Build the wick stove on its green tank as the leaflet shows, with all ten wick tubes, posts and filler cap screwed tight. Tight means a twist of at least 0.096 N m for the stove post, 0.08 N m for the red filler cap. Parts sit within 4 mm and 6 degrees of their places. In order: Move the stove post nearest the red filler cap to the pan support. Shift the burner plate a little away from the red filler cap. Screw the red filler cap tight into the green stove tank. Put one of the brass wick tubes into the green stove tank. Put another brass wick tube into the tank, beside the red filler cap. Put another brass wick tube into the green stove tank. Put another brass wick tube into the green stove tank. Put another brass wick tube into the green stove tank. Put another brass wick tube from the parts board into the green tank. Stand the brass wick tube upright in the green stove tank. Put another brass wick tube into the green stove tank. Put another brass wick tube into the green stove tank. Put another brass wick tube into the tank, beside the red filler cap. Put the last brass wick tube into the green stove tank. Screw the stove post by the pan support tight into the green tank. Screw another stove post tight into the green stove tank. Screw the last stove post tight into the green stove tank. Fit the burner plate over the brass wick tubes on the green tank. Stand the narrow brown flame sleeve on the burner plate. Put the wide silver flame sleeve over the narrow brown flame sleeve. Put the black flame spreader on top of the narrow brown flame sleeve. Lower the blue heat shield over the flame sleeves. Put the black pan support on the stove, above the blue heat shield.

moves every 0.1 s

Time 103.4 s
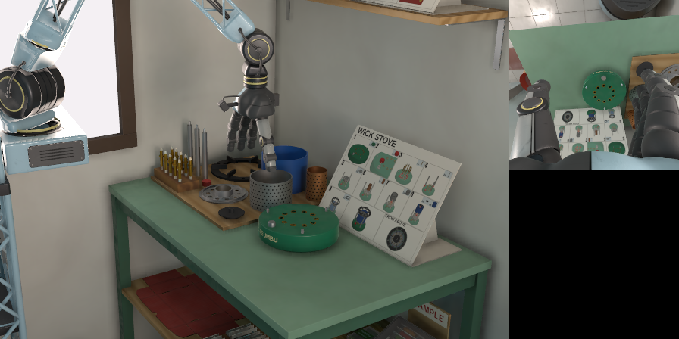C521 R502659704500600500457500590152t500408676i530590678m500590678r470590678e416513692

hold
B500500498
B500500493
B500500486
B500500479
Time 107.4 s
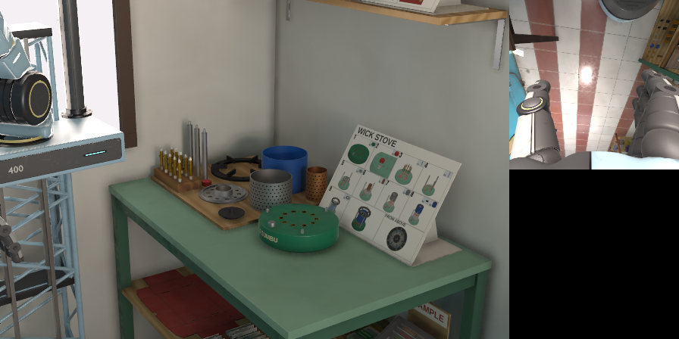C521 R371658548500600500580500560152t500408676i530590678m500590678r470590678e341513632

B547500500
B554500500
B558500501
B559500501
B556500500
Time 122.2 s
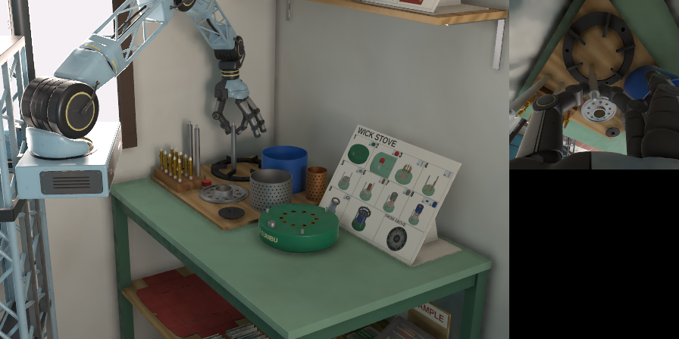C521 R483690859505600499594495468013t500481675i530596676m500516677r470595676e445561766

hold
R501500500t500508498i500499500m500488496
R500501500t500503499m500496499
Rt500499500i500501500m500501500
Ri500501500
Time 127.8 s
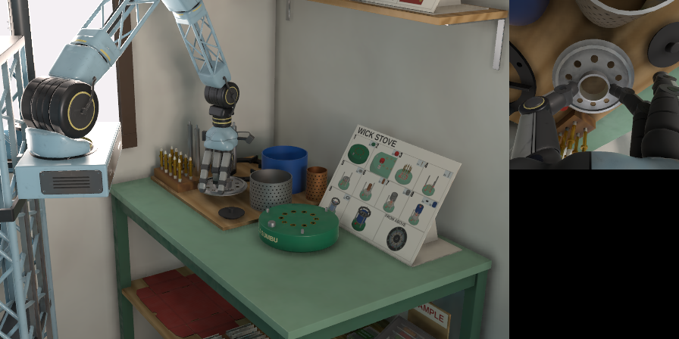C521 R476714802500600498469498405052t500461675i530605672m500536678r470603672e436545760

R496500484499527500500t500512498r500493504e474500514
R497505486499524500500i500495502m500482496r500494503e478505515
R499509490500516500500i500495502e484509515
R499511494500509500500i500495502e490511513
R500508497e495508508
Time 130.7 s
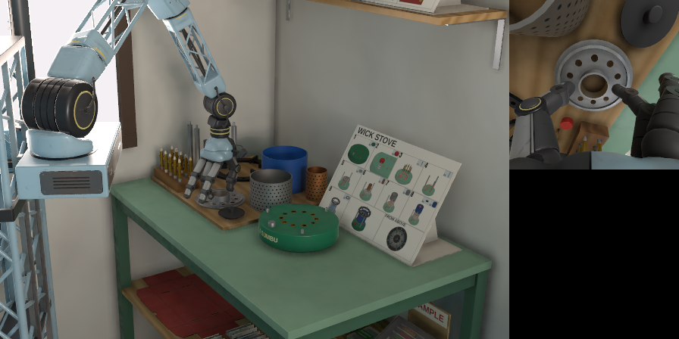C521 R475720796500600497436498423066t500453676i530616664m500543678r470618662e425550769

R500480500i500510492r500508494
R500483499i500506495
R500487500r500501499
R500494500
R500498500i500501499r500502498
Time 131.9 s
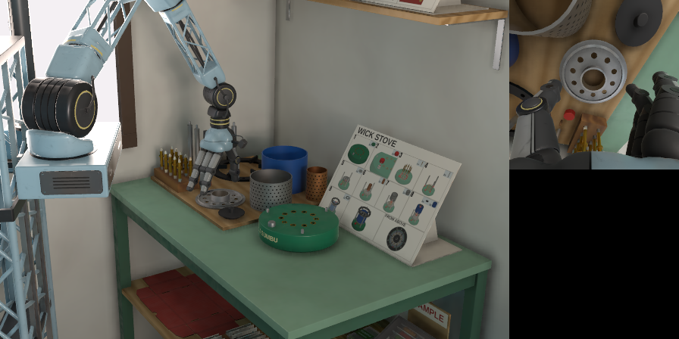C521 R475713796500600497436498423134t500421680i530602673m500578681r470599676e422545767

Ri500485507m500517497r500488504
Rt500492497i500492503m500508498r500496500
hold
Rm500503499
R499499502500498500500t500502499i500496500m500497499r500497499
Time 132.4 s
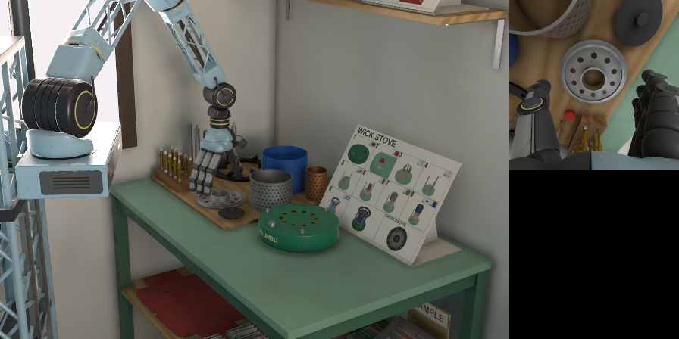C521 R475713796500600497437498423152t500408676i530590678m500590678r470590678e422545767

R498499505501493500500t500506499i500493500m500493500r500493500
R495498510501485500500t500509500i500491500m500490500r500491500
R494497516500478500500t500510500i500490500m500490500r500490500
R492497520500473500500t500510500i500490500m500490500r500490500
R491498522501470500500t500508500i500490500m500490500r500490500
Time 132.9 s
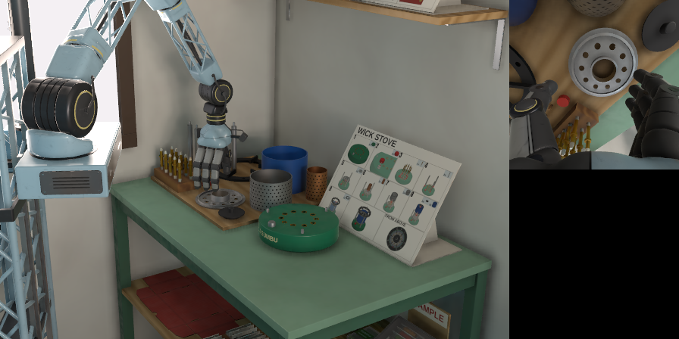C521 R471712804500600498469498405129t500422677i530575678m500574678r470575678e422545767

R492497521501470500500t500506500i500490500m500490500r500490500
R491496522501470500500t500506500i500489500m500489500r500489500
R490496523501469500500t500506499i500489500m500489500r500489500
R491497522500469501500t500507499i500489500m500489500r500489500
R492498522500470501500t500508499i500489500m500489500r500489500
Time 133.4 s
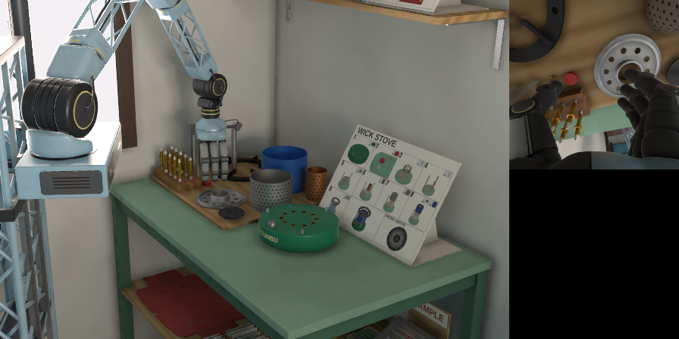C521 R466710816500600499527499404103t500431676i530558678m500558678r470558678e423545766

R492499522501470500500t500509500i500488500m500489500r500489500e510503498
R491500521501470500500t500510500i500488500m500489500r500489500
R492502520501472501500t500510500i500488500m500489500r500488500
R493506516501478501500t500511500i500489500m500488500r500488500
R496509511501485500500t500510500i500489500m500488500r500488500
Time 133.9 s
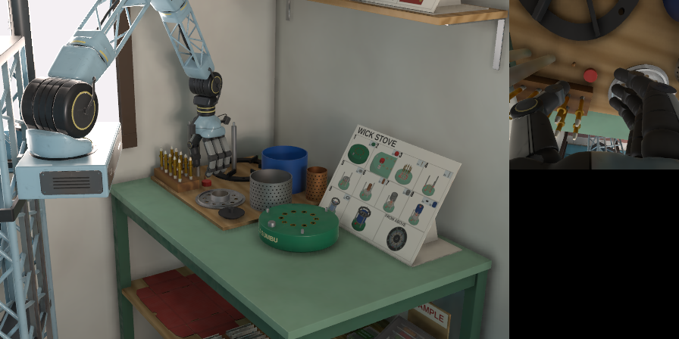C521 R462712827500600500570500428072t500445676i530541678m500540678r470541678e428549767

R497508506500492500500t500510500i500489500m500488500r500489500
R499504502500497500500t500510500i500495500m500495500r500495500
R500501500t500511500i500495500m500495500r500495500
Rt500512500
Rt500512500
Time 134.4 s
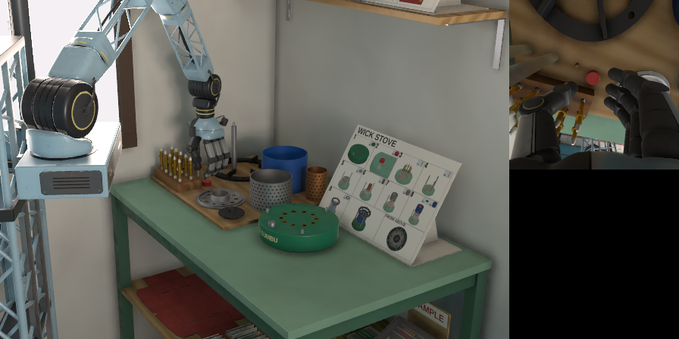C521 R462714828500600500573500432047t500460676i530531678m500531678r470531678e429551768

Rt500502499i500497499m500498499r500497499
Rt500507498i500495499m500496499r500495499
Rt500503500i500499500m500501500r500500499
Rt500503500i500499500m500499500r500499500
R500502500t500507499i500498500m500498500r500498500
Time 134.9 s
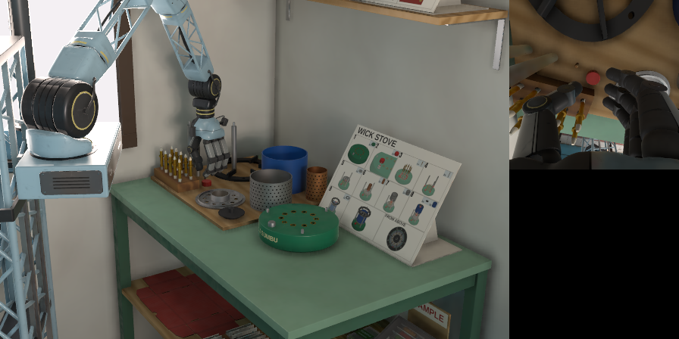C521 R462714828500600500573500432039t500466675i530528678m500529678r470529677e429550768

R500508501t500501500i500502500m500501500r500502500
R501514501
R501517501t500498501r500503501
R500516500t500502500i500497500m500497500r500497500
R500514499t500504500i500496500m500495500r500496500
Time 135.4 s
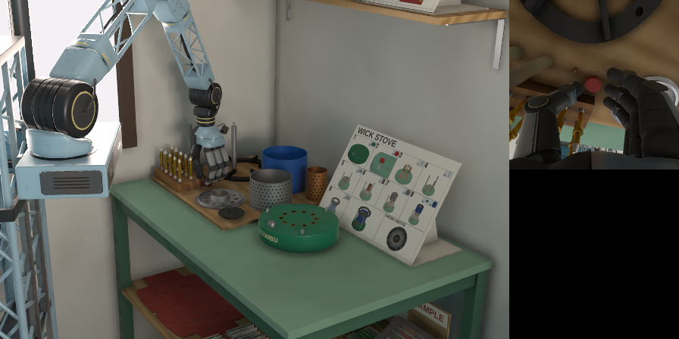C521 R462721828500600499573500432038t500468675i530530678m500529678r470530678e430556771

R500510500501500500500t500504500i500496500r500495500
R500505500t500504500i500496500m500495500r500496500
Rt500504500i500496500m500496500r500496500
Rt500499500i500500501m500501500r500500501
Rt500502500i500501500m500499500r500501500
Rt500504499i500499499m500497499r500499499
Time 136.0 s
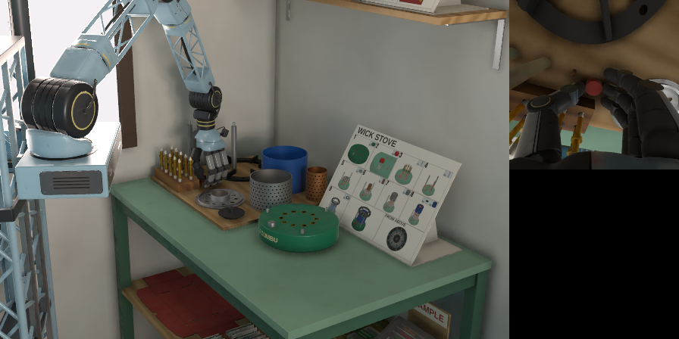C521 R462724828500600500573500432030t500472676i530525678m500525678r470525678e431557772

R500496499t500507498i500497499m500496499r500497499
R500487499i500498499
R501474498500498500500t500506499i500497500m500494499r500497500
R503461494500493500500
R506456487500486500500t500505499i500498500m500493498
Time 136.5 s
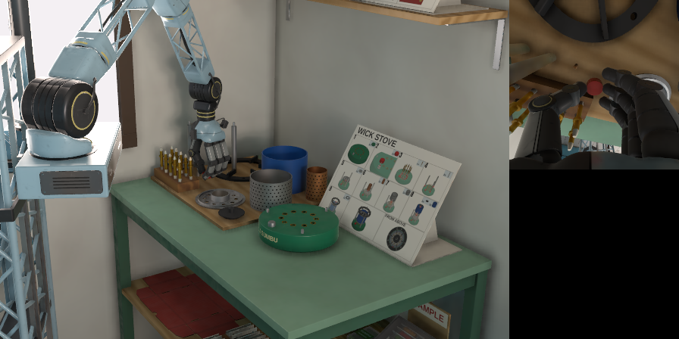C521 R462713827500600501576500435027t500475675i530521677m500525679r470521677e430550767

R510459478500478500500t500506499i500498500m500491498r500498500
R513468472499472501500
R514477470499469501500
R514485470499468500500t500507498i500499500m500491498r500498500
R514491470500468500500
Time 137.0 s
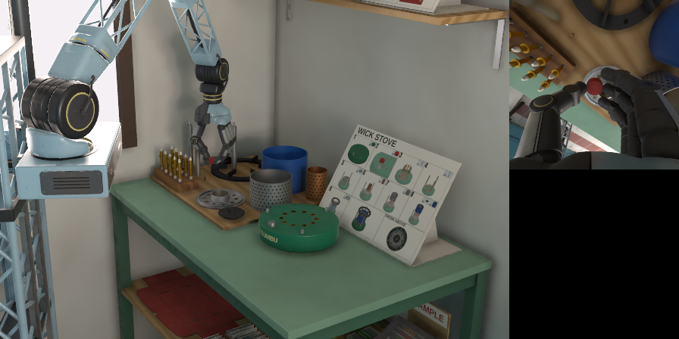C521 R469697813500600500598500481027t500475676i530519677m500525679r470519677e437536750

R514494470500469500500
R515497469500469500500t500506498e525493472
R514498470499469501500t500505499m500492498r500501500
R514499470499469501500t500504499
R514499470500469500500i500501500
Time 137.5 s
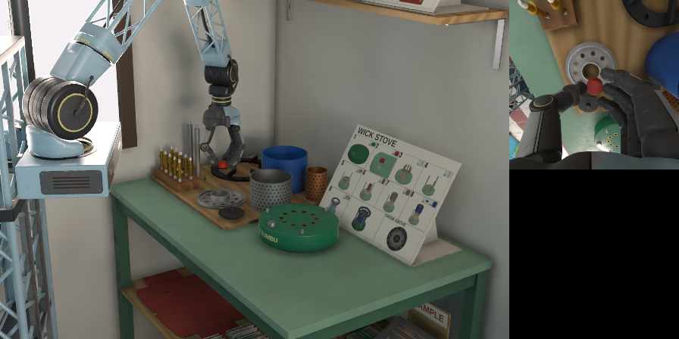C521 R477696797500600500592500540027t500475676i530519677m500525679r470519677e450532735

R514499470500469500500t500503499
R514499469500469500500m500493498r500501500
R514500470500469501500
R514500470500469501500t500504499m500492498
R514500470500469500500t500506499i500499500m500491498r500499500
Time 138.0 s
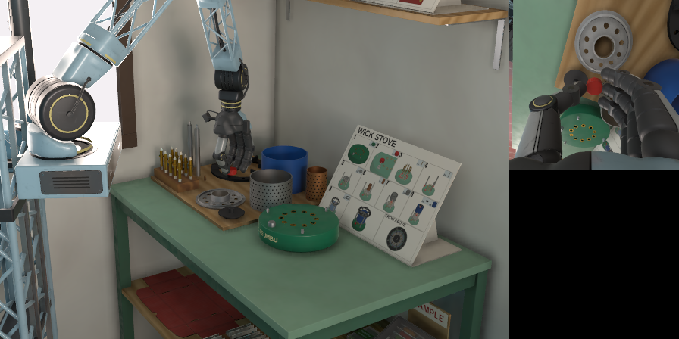C521 R485695781499600500554500584027t500475676i530520677m500525679r470520677e461530720

R514499470500468500500t500506498
R514499470500468500500
R514500469500469500500t500505498m500493498
R514500470500469500500t500504499i500501500r500501500
R514499470500469500500t500503499e515503465
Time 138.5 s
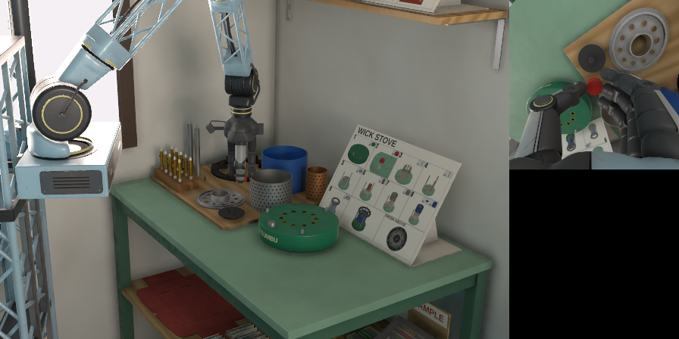C521 R493695764500600501496499600027t500475676i530519677m500525679r470519677e469530703

R514500470499469500500m500493498e514504464
R514500470499469500500e513505464
R514500470500469500500t500505498m500492497e512504464
R514500470500468500500t500506498i500499500r500499500
R514500470500468500500
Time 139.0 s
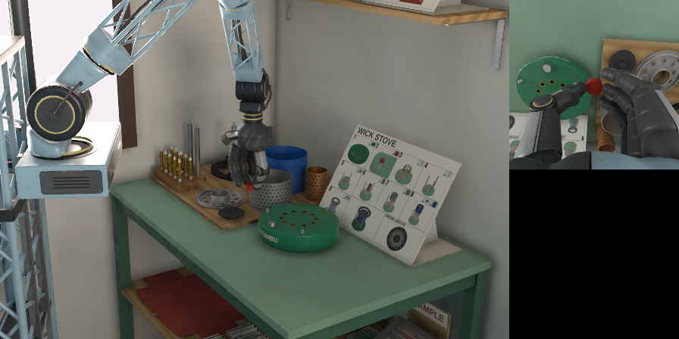C521 R500695748500600500440500580027t500474676i530520677m500524679r470520677e476533683

R514501470500469500500t500507498i500498500m500491498r500498500
R514502470500469500500
R514504470500469500500
R514506470500469500500t500506498m500492498
R513510471500469500500t500505499i500501500r500501500
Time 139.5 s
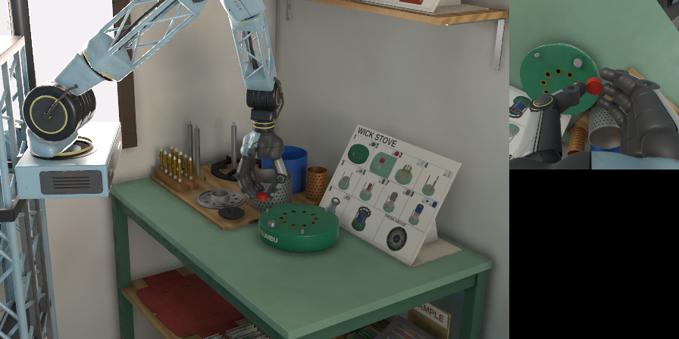C521 R508697732499600500406499533027t500475676i530518677m500525679r470518677e481538664

R513514473500471500500t500504499i500502500m500493498r500502500
R510519478500477500500t500503499e511519476
R506520487500486499500e510516487
R503515494500494499500t500504499m500492498e507510498
R500507499t500506498i500499500r500499500
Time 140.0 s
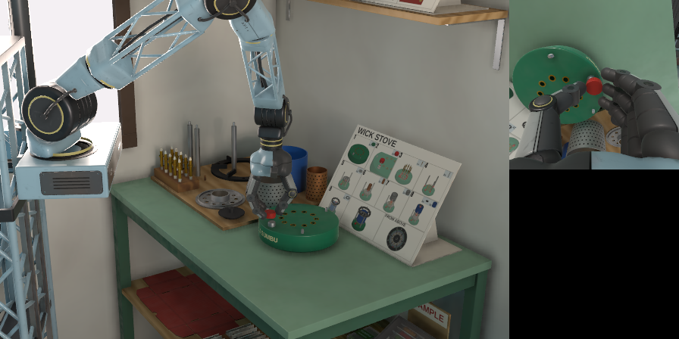C521 R513706722499600500400499498027t500474676i530520677m500524679r470520677e487547654

Rm500492497
hold
hold
R503505502498500500500m500492498
R505510505497500500500
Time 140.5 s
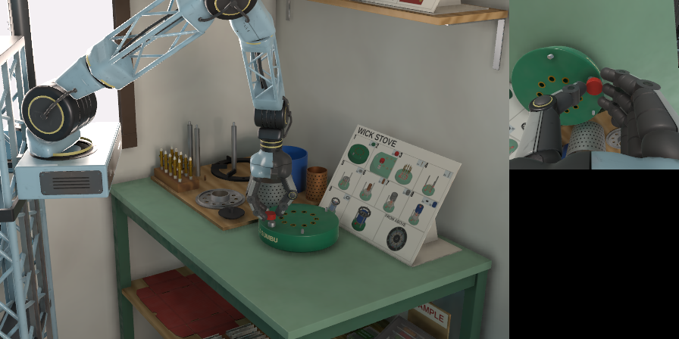C521 R513707722500600499400500498027t500474676i530519677m500524679r470519677e487547656

R503511505
R501509502499500500500
R500507499499500499500
R500507500
R499505500502499500500
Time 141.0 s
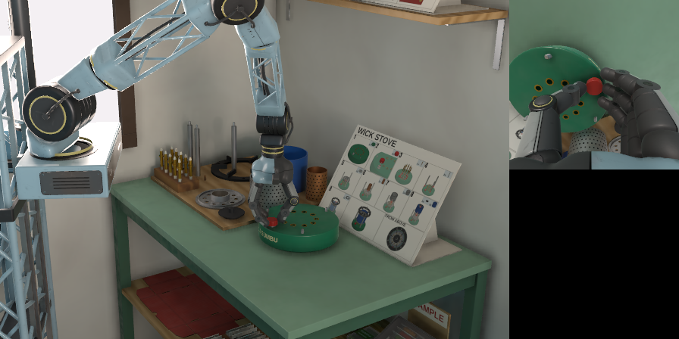C521 R514712724500600496400500498027t500475676i530519677m500525679r470519677e490550660

R499503499504503500500
R499502500503519500500m500491498
R499502501501535500500t500507499
R499502501500543500500t500507498
R499502500500546500500i500499500r500499500e496491519
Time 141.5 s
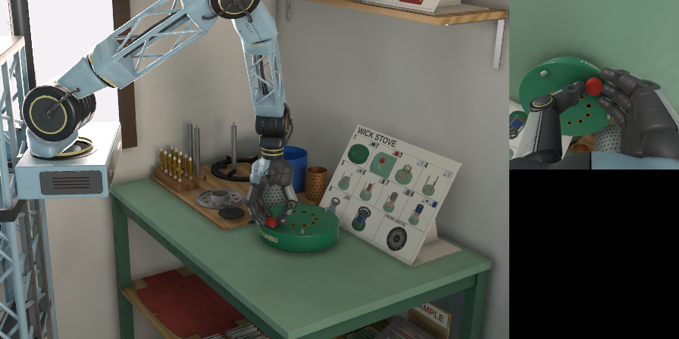C521 R514712723500600500408500540027t500474676i530519677m500524679r470519677e488547664

R499502500500547500500
R499502501500548501500
R500502501500549501500m500492498
R500502501500550500500t500506499i500501500r500501500
R500502501500551500500
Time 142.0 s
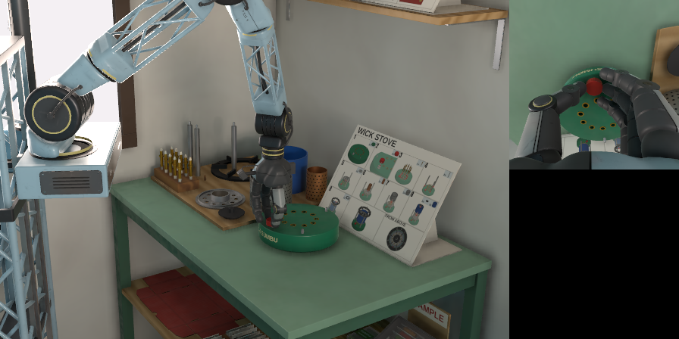C521 R514712723500600500474500597027t500474676i530518677m500524679r470518677e485542676

R500502501500552500500
R500502500500553500500
R500501500500553500500
R500501501500553500500
R500502501500554500500
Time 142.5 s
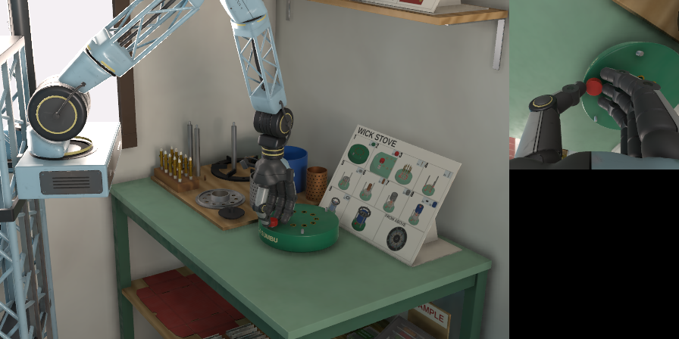C521 R514712723500600500566500575027t500474676i530519677m500524679r470519677e480537690

R500502500500554500500
R500501500500554500500
R500501500500554500500t500505498m500493498
R500502501500553500500
R500502500500553500500t500505499
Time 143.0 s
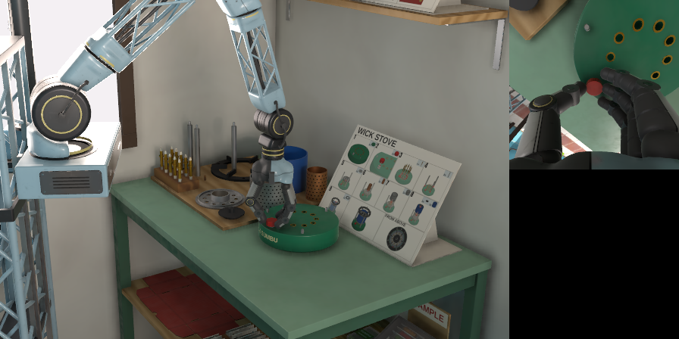C521 R514712724500600500599501484027t500474676i530519677m500525679r470519677e475536702

R500501500500554500500t500505499m500491498
R500501500499554500500t500507499i500499500r500499500
R499501500499554500500t500507498e492502522
R499501500500553500500t500505499m500493498
R500501500500553500500t500501499i500501500m500497499r500501500
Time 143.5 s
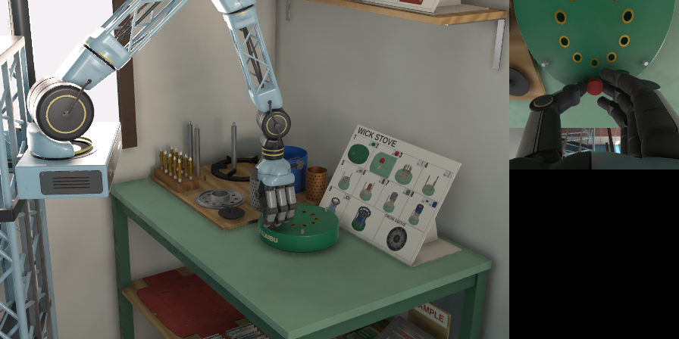C521 R514712723500600500540500408027t500475676i530518677m500525679r470518677e470536713

R499502500500550500500t500499500m500500499
R499501500500532500500t500499500i500502500m500501500r500502500
Rt500498500i500502500r500502500
Rt500498500i500502500m500501500r500502500
R500501500t500496500i500504500m500502500r500504500
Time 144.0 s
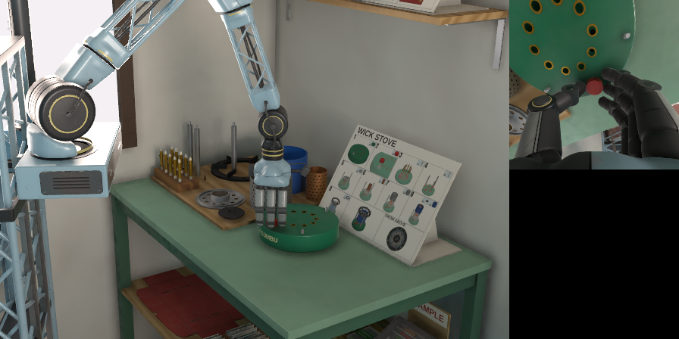C521 R514712723500600501493501400031t500472676i530521677m500527679r470520677e468537719

Rt500493500i500508501m500505500r500509501
Rt500495500i500509501r500509501
Rm500503499
Ri500504500m500501499r500504500
R500500500500493500500
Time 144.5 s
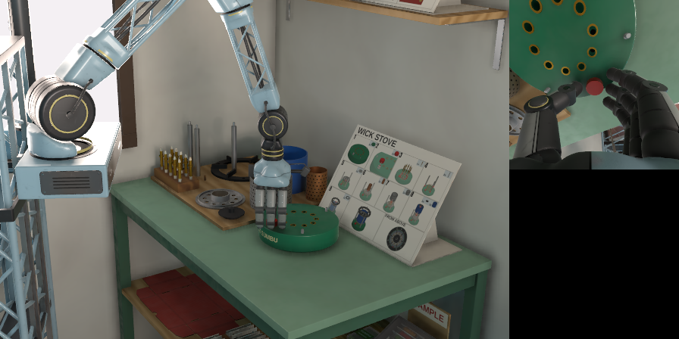C521 R514712724500600500494500400041t500467676i530530678m500531678r470530678e468537719

R500500500500474500500
R500499500500457500500
R500499499500451500500
R500500500500451500500
R500500500500451500500
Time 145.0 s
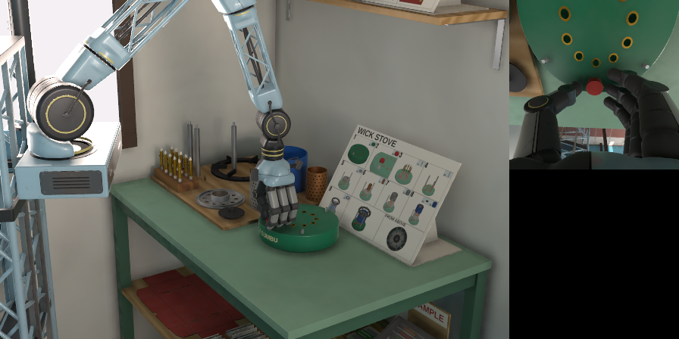C521 R514712724500600500562500422041t500467676i530531678m500531678r470531678e471536711

R500500500500451500500
R500500499500451500500
R500500499500452500500
R500500500501452500500
R500500500501451500500
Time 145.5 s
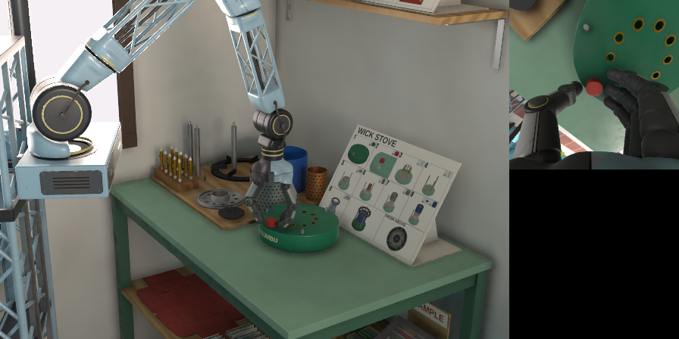C521 R514712724500600500600500503041t500467676i530531678m500531678r470531678e475536701

R500500499500451500500
R500500500500451500500e509503476
R500500500500452500500
R500500499500452500500
R500500499500451500500
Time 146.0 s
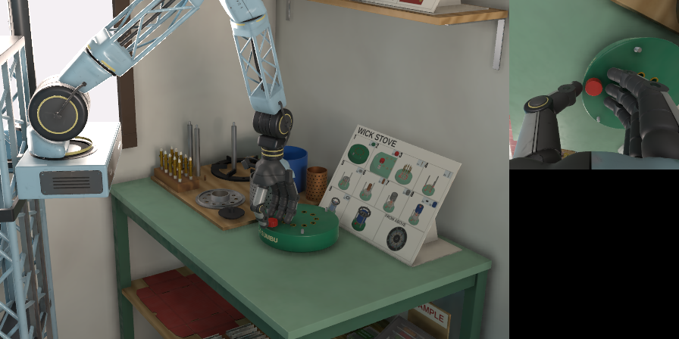C521 R514712724500600500557500582041t500467676i530531678m500531678r470531678e480538689

R500500500500451500500t500503500i500497500m500497500r500497500
R500500500500452500500t500506500i500495500m500495500r500495500
R500500499500459500500r500495500e508508474
R500500499500478500500t500506500i500495500m500495500r500495500
R500501498500502500500t500501500i500500501m500499500r500499500
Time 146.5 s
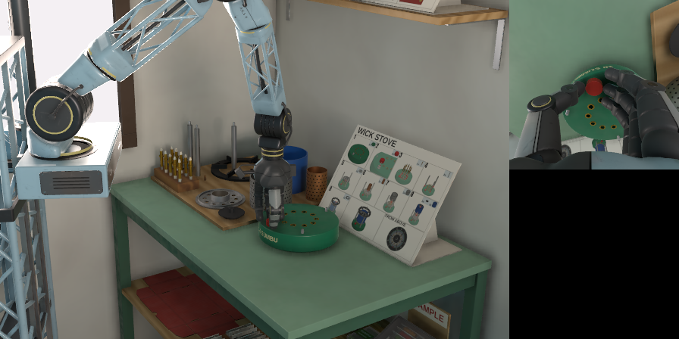C521 R514712723500600500486500599032t500472676i530526678m500527678r470527678e484541677

R500501500500527500500t500504499i500499500m500498500r500499500
R500500500500543500500t500506498i500498499m500497499r500498499
R500500500500549500500t500508498i500496499m500496499r500497499
R499499500500550500500t500506498i500497499
R500499501500550500500t500507498i500497500m500494499r500497500
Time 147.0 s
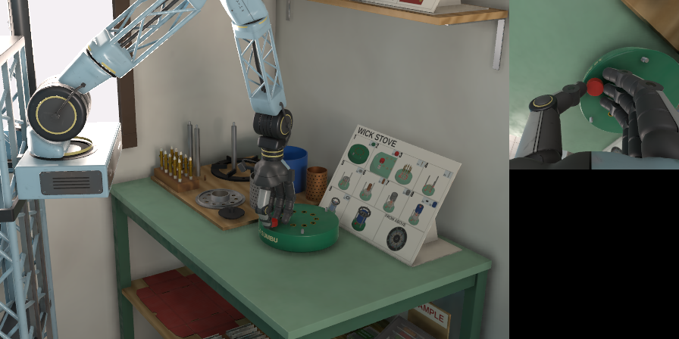C521 R514713723500600500555500583028t500475676i530523677m500527678r470523677e480538688

R500500501500549500500
R500499500500549500500i500498500r500498500
R501499500500549500500i500499500
R501499500500549500500t500505499i500501500m500495499
R501499500500549500500t500504499m500496499r500501500
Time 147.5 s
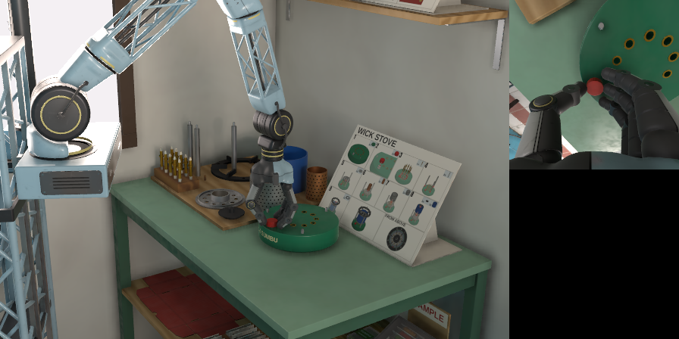C521 R514713723500600500600500505028t500475676i530521677m500526678r470521677e476536700

R501499500500549500500t500503499i500502500m500497499r500502500
R501500500500549500500t500503499
R500500500500548500500
R500499499500548500500t500504499m500497499
R500499499499549500500t500506498i500499500m500496499r500499500e493500519
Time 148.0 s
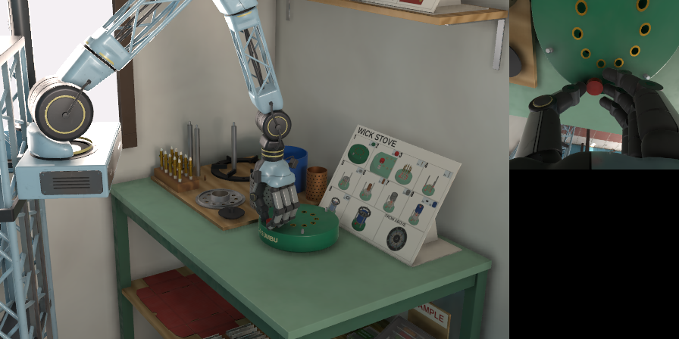C521 R514713723500600501564501423029t500474676i530523677m500526678r470522677e472536710

R500500500499549500500t500504499m500498499
R500500500500549500500t500501500i500499500m500499500r500499500
R500500499500541500500t500499500i500501500m500501500r500501500
R500500499500522500500i500502500m500501500r500502500
Rt500499500i500503500m500502500r500503500
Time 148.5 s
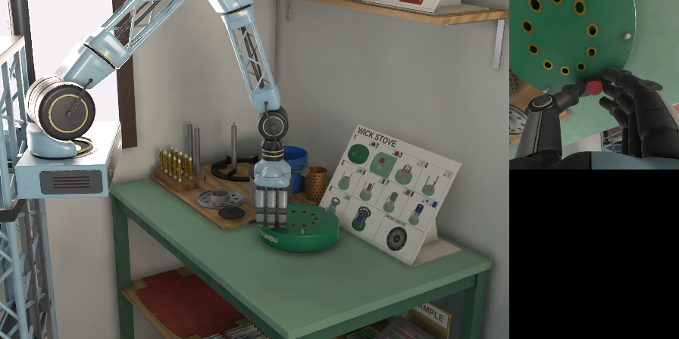C521 R514713723500600500493500400031t500472676i530523677m500526678r470522677e469537719

Rm500502500
Rt500496499i500505500m500505500r500505500
Rt500493499i500506500r500506500
Rm500502500
Rt500497500r500503501
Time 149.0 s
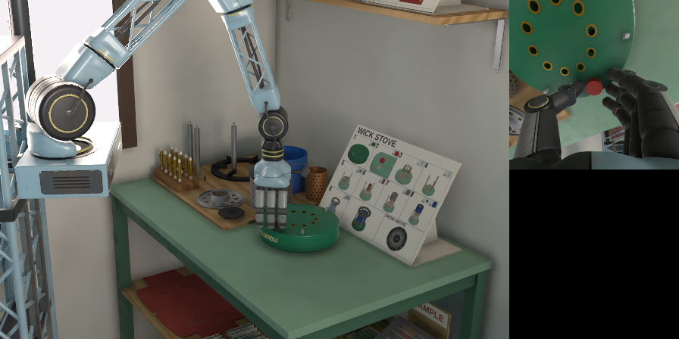C521 R514713723500600500493500400041t500467676i530529678m500531678r470529677e469537719

R500499500500496500500r500502501
R500499500500478500500t500501500i500501500
R500500500500458500500
R500500499500448500500
R500500500500446500500
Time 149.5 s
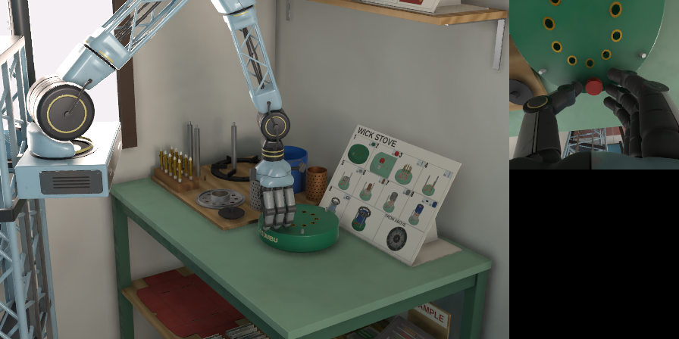C521 R514713723500600500545500411041t500466676i530531678m500531678r470531678e471536713

R500499500500447500500
R500500500500447500500
R500500499500447500500
R500500499501447500500
R500499500501448500500
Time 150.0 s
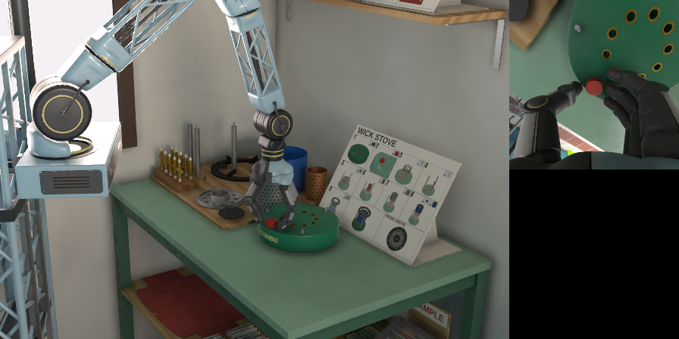C521 R514713723500600500600500491041t500467676i530531678m500531678r470531678e475536702

R500500500500448500500
R500500500500447500500e509504474
R500500500500447500500
R500500499500448500500
R499500500500448500500
